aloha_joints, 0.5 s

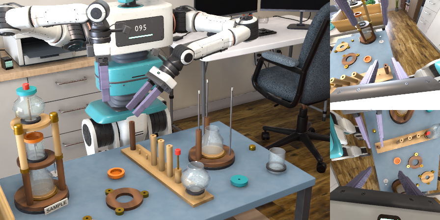R joints 129 57 -109 116 -65 94 -16, 380 -251 260, 0 0 -100, 95 -30 0, 100. L joints 91 25 -100 114 -87 32 -7, 353 -139 163, -4 -76 -65, -100 5 1, 50. Torso joints 392. Base. Camera 1709 -756 779, -81 44 -39, 49 87 -2
[1.593, 0.429, -1.745, 1.985, -1.518, 0.554, -0.123, 0.39, 2.247, 0.988, -1.896, 2.019, -1.141, 1.642, -0.278, 0.78, 0.392, 0.000, 0.000, 0.000]

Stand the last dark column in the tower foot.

[1.564, 0.415, -1.768, 1.971, -1.566, 0.527, -0.115, 0.39, 2.246, 0.988, -1.896, 2.019, -1.142, 1.642, -0.278, 0.78, 0.392, 0.000, 0.000, 0.000]
